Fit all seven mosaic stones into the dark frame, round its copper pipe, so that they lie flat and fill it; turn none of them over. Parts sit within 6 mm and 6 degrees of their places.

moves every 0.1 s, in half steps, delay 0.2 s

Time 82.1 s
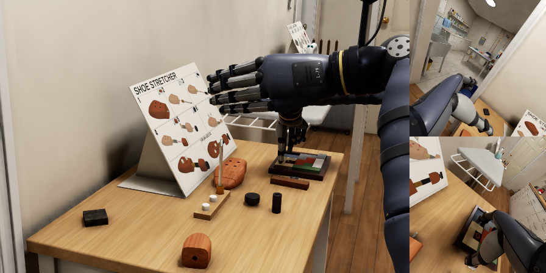C517 R555611585498600501530500595081t515499624i524595625m506595626r490541566l479539559e628562577 L516533439454536581588507547096t515512623i521394624m504394625r487393622l472396602e561575354

R471486437502490504500
R475488446502490504500e459484502
R477488447501490506500
R474490444499492507500e469544487
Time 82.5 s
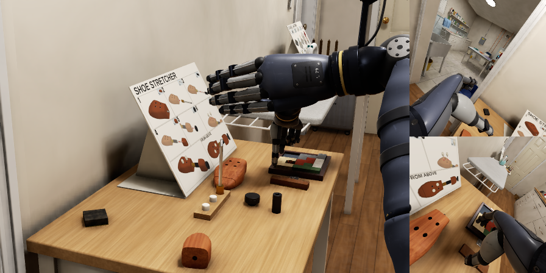C517 R547607568494600504521498598081t515499624i524595625m506595626r490541566l479539559e615551580 L516533438453536581588507547096t515512623i521394624m504394625r487393622l472396602e561575354

R471490444501492506500e456522490
R473492444501490506500e453494494
R474492447502490507500e453480497
R475492448501490506500e450476495
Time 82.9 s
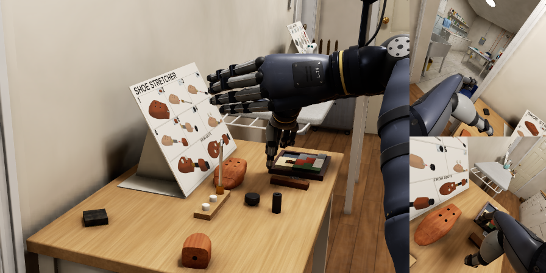C517 R542605558489599504516498599081t515499624i524595625m506595626r490541566l479539559e609557578 L516533439454537581588507547096t515512623i521394624m504394625r487393622l472396602e561575354

R477490447501490506500e448474493
R473490441499490507500e443478487
R467490436499488507500e437480482
R462490430501486508500e431482477
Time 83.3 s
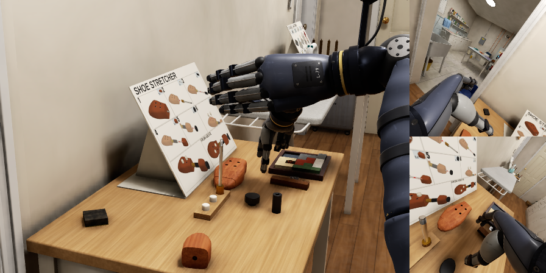C517 R537603546484599504509497600081t515499624i524595625m506595626r490541566l479539559e597552577 L516533439454536581588507547096t515512623i521394624m504394625r487393622l472396602e561575354

R456488422501484508500e425486469
R450488417501482508500e423492462
R441488420500480510500e429500457
R434488427500480510500
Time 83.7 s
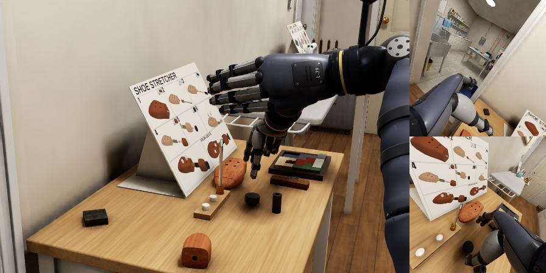C517 R526600527477597502496497600081t515499624i524595625m506595626r490541566l479539559e577548569 L516533439453536581588507547096t515512623i521394624m504394625r487393622l472396602e561575354

R425490437499482507500
R414494450499482504500
R406498466499484504500e460494464
R403500479498488506500
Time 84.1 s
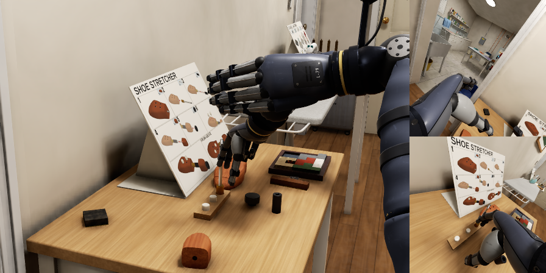C517 R511598514472596499484497599081t515499624i524595625m506595626r490541566l479539559e567550561 L516533438454536581588507547096t515512623i521394624m504394625r487393622l472396602e561575354

R401502488498492506500
R400506492498492506500
R399510494498492506500
R397512495496494505500e466502453
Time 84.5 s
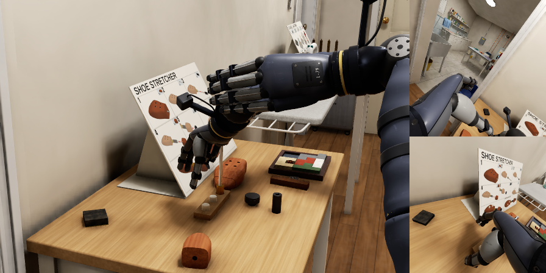C517 R490599509470595495475497597081t515499624i524595625m506595626r490541566l479539559e559549553 L516533439454536581588507547096t515512623i521394624m504394625r487393622l472396602e561575354

R399514497496496505500e466498451
R400516495496496505500e466508443
R401520494496496505500
R406526495
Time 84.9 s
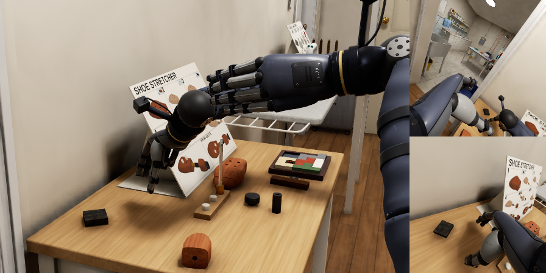C517 R464602507468594491471499596081t515499624i524595625m506595626r490541566l479539559e549550539 L516534439454537581588507547096t515512623i521394624m504394625r487393622l472396602e561575354

R419530495499498504500
R437532494499498504500
R463532498
R482532500499500502500
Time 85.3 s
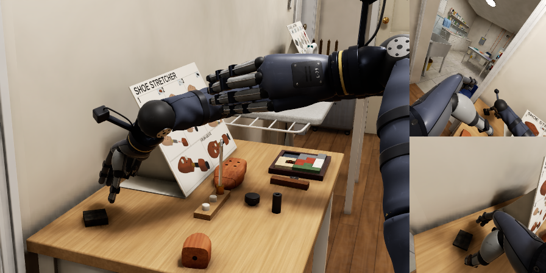C517 R448607506466594489469500595081t515499624i524595625m506595626r490541566l479539559e544553526 L516533438454537581588507547096t515512623i521394624m504394625r487393622l472396602e561575354

R493526502
R499516502
R500508503
R502504501
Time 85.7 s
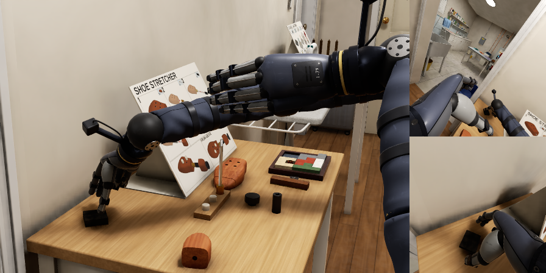C517 R444613505466593488469500595081t515499624i524595625m506595626r490541566l479539559e542556518 L516533439454536581588507547096t515512623i521394624m504394625r487393622l472396602e561575354

R502502501
hold
hold
R502504501t500502500i500499500m500499500
R502510501t500505500i500490500m500491500
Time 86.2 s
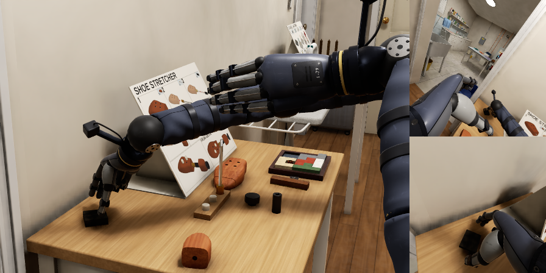C517 R444614506466593488469500595081t515499624i524595625m506595626r490541566l479539559e542556518 L516533439454536581588507547096t515512623i521394624m504394625r487393622l472396602e561575354

R502512501502500501500t500505500m500490500
R503514500t500505500i500496500m500496500
R503522500t500505500i500498500m500497500
R500528500t500501500i499500500m500499499
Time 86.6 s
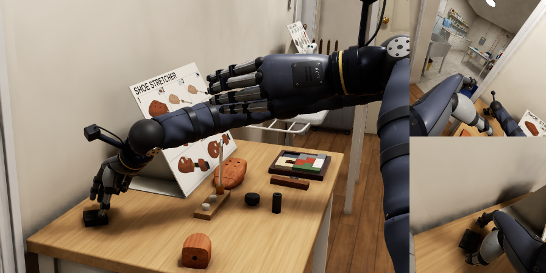C517 R444616506465593489469500595068t515503624i524586626m506587626r490541566l479539559e543557517 L516533438454536581588507547096t515512623i521394624m504394625r487393622l472396602e561575354

R498522499t500506500i499496500m500496499r500500499
R498512499t500502500i500499500m500499500
R500504500t500507500i500497500m500497500
Rt501500500i500501500m500501500
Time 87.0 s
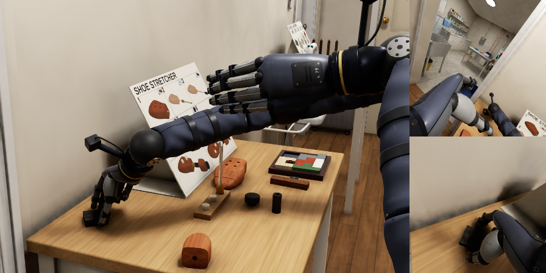C517 R444621506465593489469500595060t515509624i523584626m506584625r490541566l479539559e543560515 L516533438454536581588507547096t515512623i521394624m504394625r487393622l472396602e561575354

R502500501t500499500
Ri500501500r500500501
Rt500504500i500496500m500496500
Rt500505500
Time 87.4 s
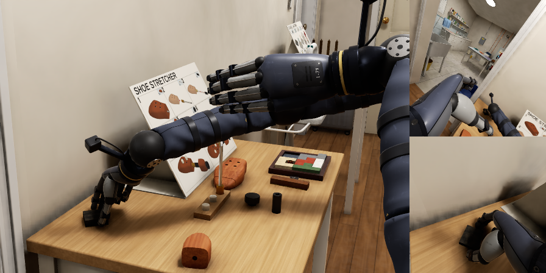C517 R444621506465593489469500595061t515509624i523585626m506585625r490541566l479539559e543560515 L516533439454536581588507547096t515512623i521394624m504394625r487393622l472396602e561575354

Rt500505500i500496500m500495500
Rt500504500i500495500m500495500
Rt500504500i500495500m500495500
Rt500504500i500495500m500495500
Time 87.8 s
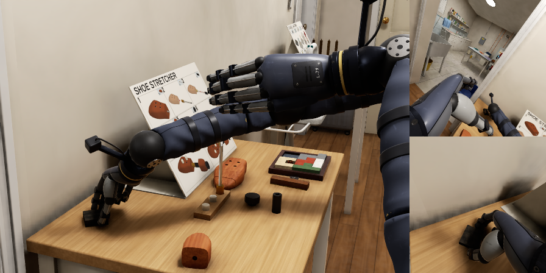C517 R444621506465593489469500595050t515514624i523580626m506579625r490541566l479539559e543560515 L516533439454536581588507547096t515512623i521394624m504394625r487393622l472396602e561575354

Rt500499500i500495500m500495500
Rt500505499i500497499m500498499r500500499
Rt501518497i500493498m500494498r500500497l500500498
Rt502530493i499489497m500490496
Rt503531492i499486497m500487496r500500497l500500497
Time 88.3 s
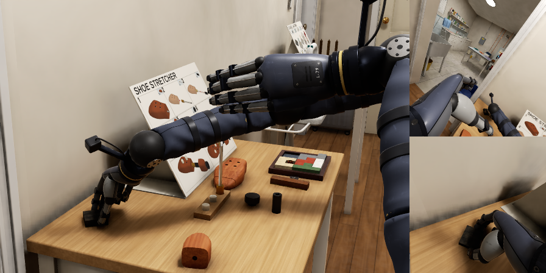C517 R444621506465593489469500595046t515514624i523575626m506575625r490541566l479539559e543560515 L516533439454536581588507547096t515512623i521394624m504394625r487393622l472396602e561575354

Rt503530492i498484497m500485496r500500497
Rl501501498
Rm499485496r500500497l501501498
Ri499484497l500501498
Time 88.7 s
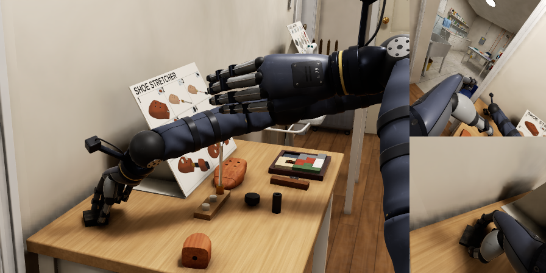C517 R444621506465593489469500595043t515518624i523576625m507576625r490541561l479540555e543560515 L516533439454536581588507547096t515512623i521394624m504394625r487393622l472396602e561575354

Rr500500497l500500498
R500496500
R500486500r499501497l500501498
R503470500
R506452499e500474526
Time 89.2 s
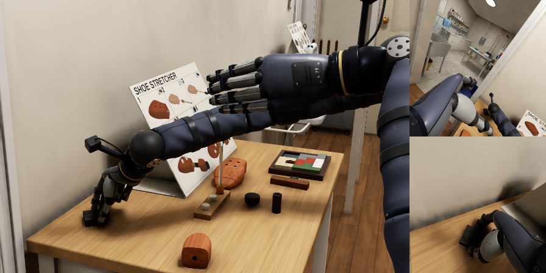C517 R444620506465593489469499595043t515517624i524575625m506576625r490541558l479541553e543559516 L516533439454536581588507547096t515512623i521394624m504394625r487393622l472396602e561575354

R510436503e499466536
R526420509500504500500r500501499l500500499
R545414514501506498500
R560420521504508498500
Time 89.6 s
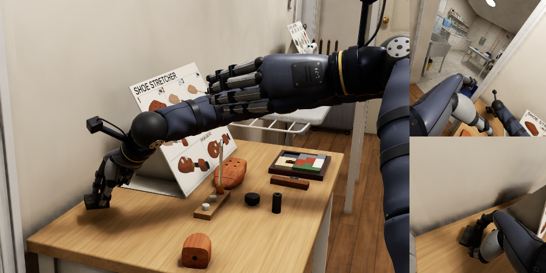C517 R446609506465593489469499595043t515517624i524575625m506576625r490541557l478542552e543555521 L516534438454536581588507547096t515512623i521394624m504394625r487393622l472396602e561575354

R571430530504510498500
R577444538503512497500e531474570
R580456548504514495500e535474568
R579468558505514494500
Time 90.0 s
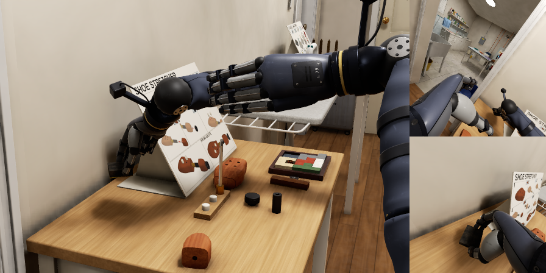C517 R460593512465593494476497597043t515517624i524575625m506576625r490542556l478542551e547549536 L516533439454536581588507547096t515512623i521394624m504394625r487393622l472396602e561575354

R576476565505514494500
R572484573505516494500
R568492577504516493500
R566498581504516493500
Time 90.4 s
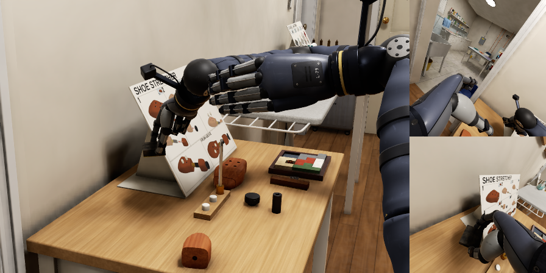C517 R479586527468595502488494599043t515517624i524575625m506576625r490542556l478542551e558544553 L516533439454536581588507547096t515512623i521394624m504394625r487393622l472396602e561575354

R564502582504514495500e556492552
R563504584504514495500e560492550
R562508582504514495500e563494547
R562510582503514497500e564496542
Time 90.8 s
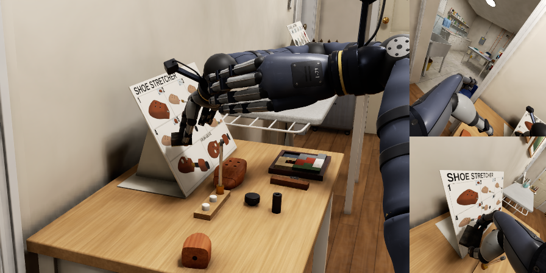C517 R493586546472596508498491600043t515517624i524575625m506576625r490542556l478542551e571543565 L516533439454536581588507547096t515512623i521394624m504394625r487393622l472396602e561574354

R563512581504514498500e563490540
R564514579503514500500
R567514576501512498500
R571516574500512500500
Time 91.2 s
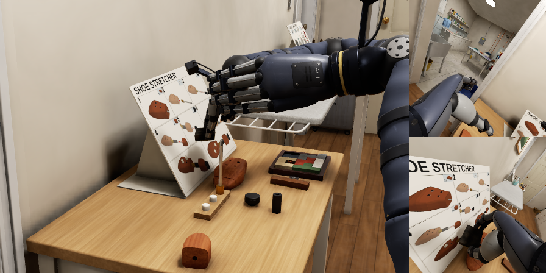C517 R505589561474596513507489599043t515517624i524575625m506576625r490542556l478542551e582542572 L516534439454536581588507547096t515512623i521394624m504394625r487393622l472396602e561575354

R573520571500512500500
R576520568499512502500
R577522567499512504500
R580522564499512504500
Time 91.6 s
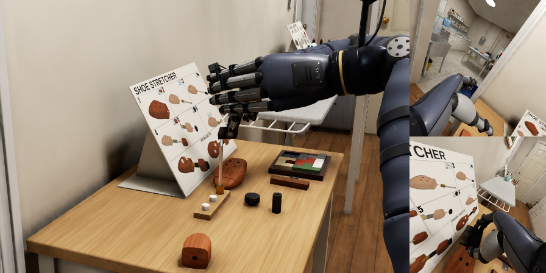C517 R523593580475596515518490598043t515517624i524575625m506576625r490542556l478542551e603539580 L516533439454536581588507547096t515512623i521394624m504394625r487393622l472396602e561575354

R584522559496512505500
R586524556496510507500
R587526552496510507500
R588528547496510507500
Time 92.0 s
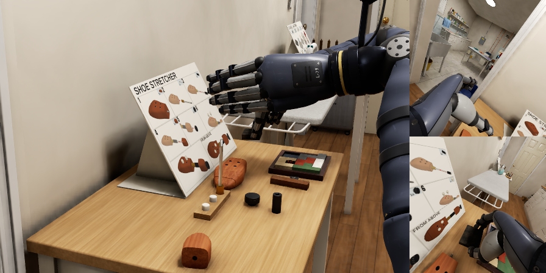C517 R541599593472595515526492596043t515517624i524575625m506576625r490542556l478542551e622533582 L516533439454536581588507547096t515512623i521394624m504394625r487393622l472396602e561575354

R587530546495510509500
R577530538495508509500
R565530528498506506500
R547530518497504503500e532494493
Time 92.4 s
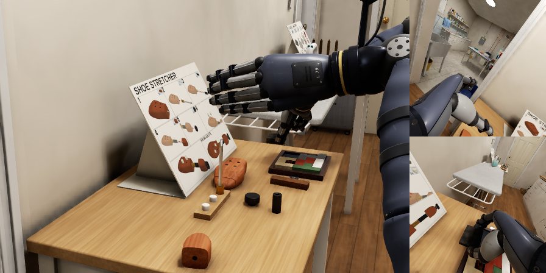C517 R559606603466593514533498594043t515517624i524575625m506576625r490542556l478542551e638526579 L516533439454536581588507547096t515512623i521394624m504394625r487393622l472396602e561575354

R527528512497502503500e518502497
R513522506
R504516501
R498508499
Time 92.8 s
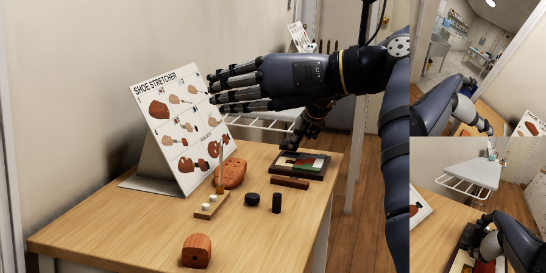C517 R566611606464592513535500594043t515517624i524575625m506576625r490542556l478542551e642525578 L516533439454536581588507547096t515512623i521394624m504394625r487393622l472396602e561574354

hold
hold
hold
hold
R500502500
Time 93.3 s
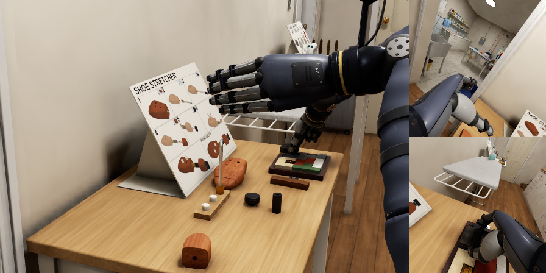C517 R566613606465593513535500594043t515517624i524575625m506576625r490542556l478542551e641525579 L516533439454536581588507547096t515512623i521394624m504394625r487393622l472396602e561575354

R500506500500498500500
R500510500
R500510497
R504508493
R505502488
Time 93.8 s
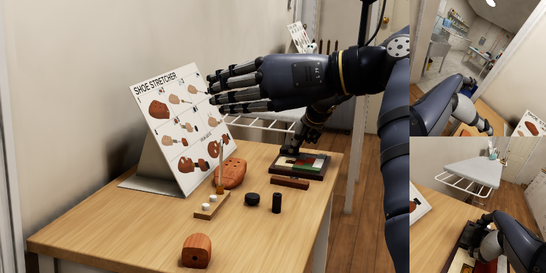C517 R566614606465593513534500594043t515517624i524575625m506576625r490542556l478542551e641525579 L516533439454536581588507547096t515512623i521394624m504394625r487393622l472396602e561575354

R505498491
hold
R500500500
R499500502
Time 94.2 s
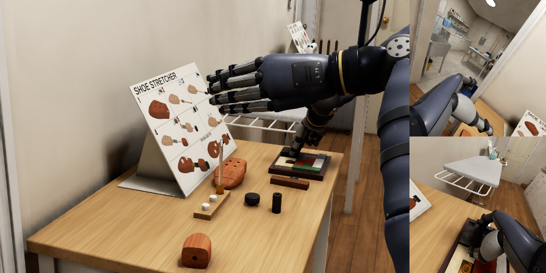C517 R567615605465593513534500594043t515517624i524575625m506576625r490542556l478542551e640525579 L516533439454536581588507547096t515512623i521394624m504394625r487393622l472396602e561575354

R499502502499500502500
R499502502496500502500
R500502503489500504500
R502504504485500506500
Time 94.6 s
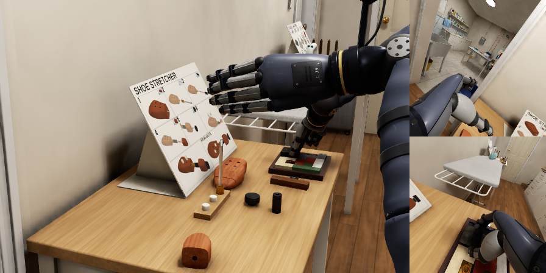C517 R567616605464593513534500594043t515517624i524575625m506576625r490542556l478542551e640525579 L516533439454536581588507547096t515512623i521394624m504394625r487393622l472396602e561575354

R503506505482500506500
R503508505482500506500
R502506504488500505500
R500504503493500502500
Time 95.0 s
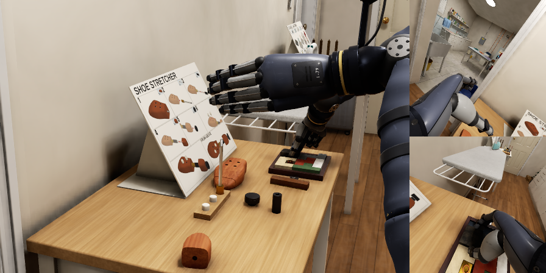C517 R567617605461592503534512593043t516517624i524575625m506575625r490542556l478542551e643525578 L516533439454536581588507547096t515512623i521394624m504394625r487393622l472396602e561575354

hold
hold
R500502500t502523495i498488498m500489497r500501500
Rt500508499i499496499m500496499
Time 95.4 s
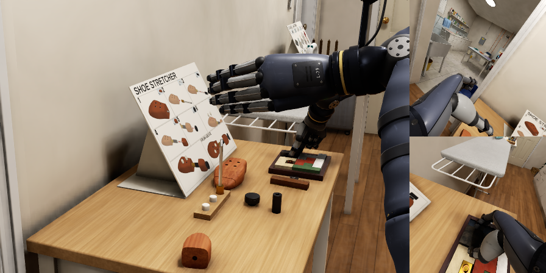C517 R567617605459591497533519592043t516517624i524575625m506575625r490542556l478542551e644524578 L516533438454536581588507547096t515512623i521394624m504394625r487393622l472396602e561575354

Rt500499500i500501500m500501500r500499500
R500502500t500498500i501502500m500502500r500499500
Rt500497500i501503500m500503500
Rt500496500i500504500m500504500
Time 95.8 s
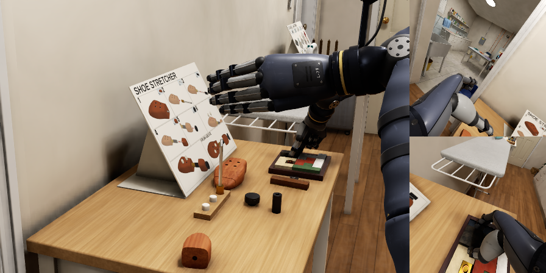C517 R567618606459591497534518592046t516516624i523577625m506577625r490542556l478542551e644524578 L516533439454536581588507547096t515512623i521394624m504394625r487393622l472396602e561575354

Rt499494500i500505500m500506500r500500503l500499504
Rt498494500i500503500m500503500r500499504l500499503
Ri500501500r500499507l501498506
Rl500500503
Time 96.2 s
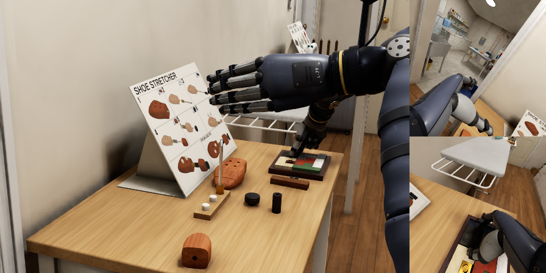C517 R567618606459591497534518592053t516512624i524581625m506581625r490542557l478541552e644524578 L516533438454536581588507547096t515512623i521394624m504394625r487393622l472396602e561575354

Rt499500500r500500504l500500503
Rr500500502l500500502
Rt499501500r500500502
Rt499502500
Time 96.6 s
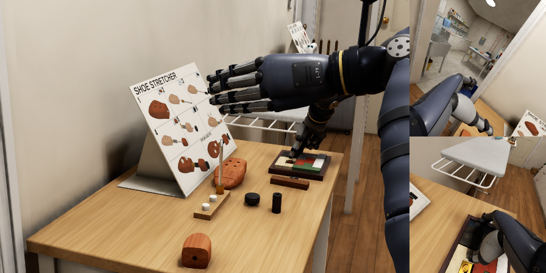C517 R567618605459591497534518592058t515509624i524582625m506582625r490541564l478540558e644524578 L516533439454536581588507547096t515512623i521394624m504394625r487393622l472396602e561575354

R500498500l501500501
R500492500t499502500
R500484500t500502500
R500476500t501501500
R500472500l500499501
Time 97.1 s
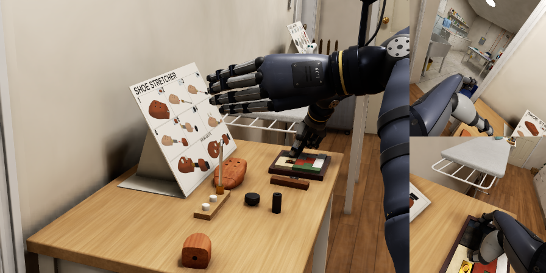C517 R567616606459591497534518592056t514511624i524582625m506582625r490541566l479540559e645524578 L516533439454536581588507547096t515512623i521394624m504394625r487393622l472396602e561575354

R501480498
R500490500
hold
hold
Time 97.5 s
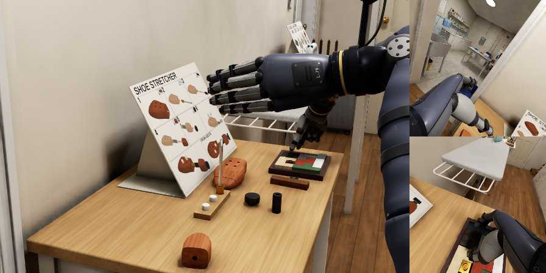C517 R567612605459591497534518592056t515511624i524582625m506582625r490541566l479539560e646522577 L516533438454536581588507547096t515512623i521394624m504394625r487393622l472396602e561575354

hold
R499494492503500497500t500504500i500496500m500496500
R497488485505502494500t500510500i500495500m500490500
R492486475509502489500t500505500i500495500m500495500
R489488463513504485500t500504500i500495500m500495500
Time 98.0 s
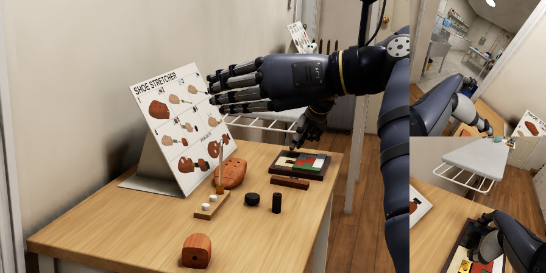C517 R567611605461592498534517593052t515513624i524580625m506580625r490541566l479539560e646522577 L516533439454536581588507547096t515512623i521394624m504394625r487393622l472396602e561575354

R485490443518506478500t500503500i500495500m500497500
R480490424519506477500t500502500i500499500m500499500
R478492411513506482500t501511498i499495499m500495499r500500499l500501498
R477496403504504485500t500502500i500499500m500499500r500499500l500501500
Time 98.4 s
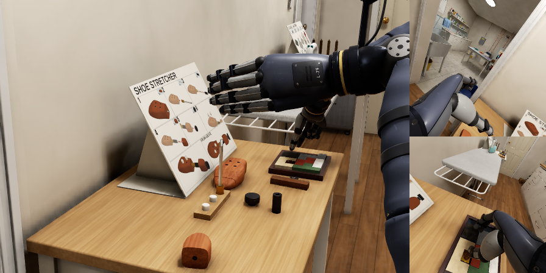C517 R565608595473596510538502592039t515519624i524574625m506573625r490541566l479539560e635526580 L516533439454536581588507547096t515512623i521394624m504394625r487393622l472396602e561575354

R478502401494504485500t501508498i500495499m500495499r500500499l500501498
R479506407484502482500t500496501i500501501m500501501r500500501l500500501
R479508425483502480500
R483510445485502480500t499495501m500503501
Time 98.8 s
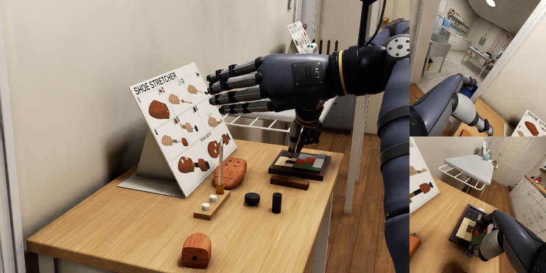C517 R560608574485598511541496591029t516526623i524571625m506570624r490540565l478540559e619533582 L516533438454536581588507547096t515512623i521394624m504394625r487393622l472396602e561575354

R488514461487500484500
R492516475492500488500
R497516487
R501516496
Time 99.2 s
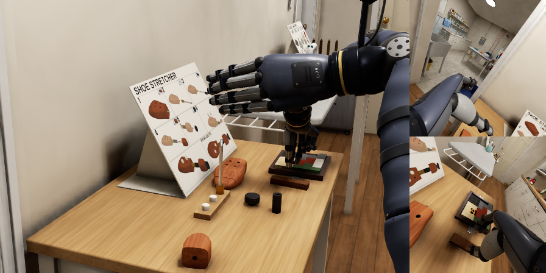C517 R558611563498600501542500591036t515521624i523573626m506572625r490540566l478539560e609538581 L516533439454536581588507547096t515512623i521394624m504394625r487393622l472396602e561575354

R500510500
R502504501498500499500
hold
R500500500
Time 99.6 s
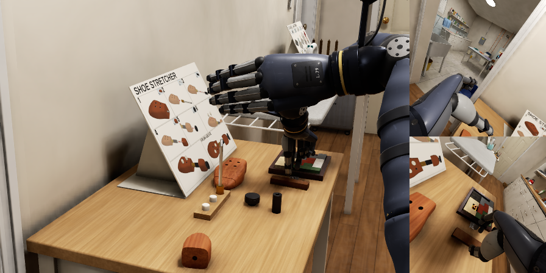C517 R557613562500600500542500591036t515521624i523573626m506573625r490540566l478539560e608539581 L516533439454536581588507547096t515512623i521394624m504394625r487393622l472396602e561575354

hold
hold
R500510500
R500520500502500501500
R500528500
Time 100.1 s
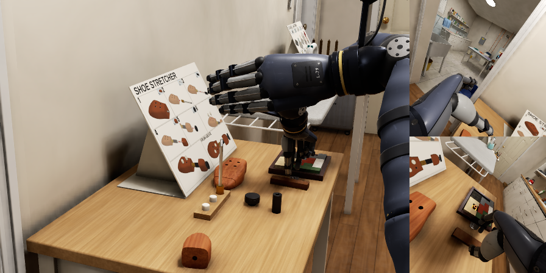C517 R557614562500600500542500591036t515521624i523573626m506573625r490540566l478539560e608539581 L516533439454536581588507547096t515512623i521394624m504394625r487393622l472396602e561575354

R498530499
R498522499
R500512500
hold
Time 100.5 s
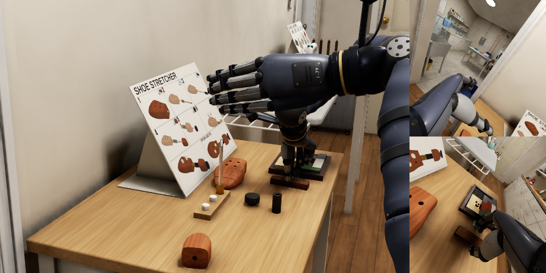C517 R557620562500600500542500591036t515521624i523573626m506573625r490540566l478539560e606541581 L516533439454536581588507547096t515512623i521394624m504394625r487393622l472396602e561575354

hold
hold
R500500500t500505500i500494500m500495500
hold
Rt500505500i500493500m500495500
